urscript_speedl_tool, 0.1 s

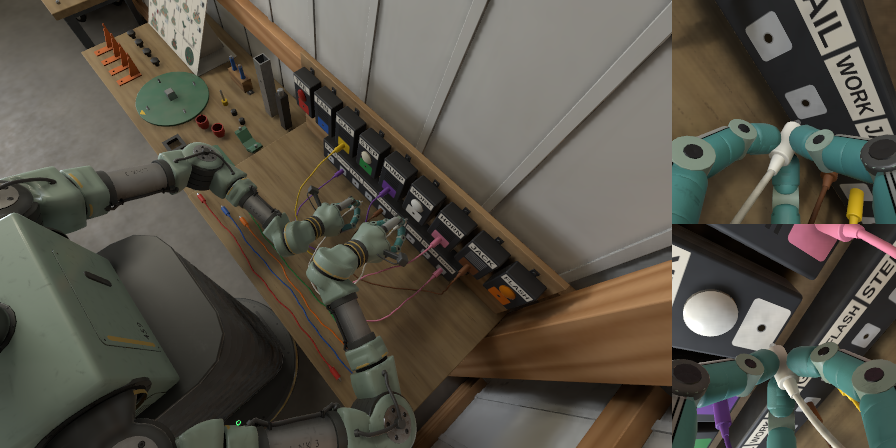R 165 727 322, 70 41 59, -31 91 -26, 8, tips 0 -12 145, 11 4 145, -11 4 145. L 70 847 434, 70 41 59, 31 -91 27, 8, tips 0 13 144, 11 -5 145, -11 -5 144. Base. Camera 894, 2 91 41, 100 -2 0

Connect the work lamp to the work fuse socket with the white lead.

speedl(in_tool([0.000, 0.000, 0.000, 0.00, 0.00, 0.00]), a=5) # right
rq_move(209) # right
set_thumb([0.000, 0.001, -0.011]) # right
set_index([-0.011, -0.010, -0.010]) # right
set_middle([0.000, -0.010, -0.010]) # right
speedl(in_tool([0.000, 0.000, 0.000, 0.00, 0.00, 0.00]), a=5) # left
rq_move(210) # left
set_thumb([0.000, 0.000, 0.000]) # left
set_index([0.000, 0.000, 0.000]) # left
set_middle([0.000, 0.000, 0.000]) # left
set_base([0.000, 0.000, 0.00])
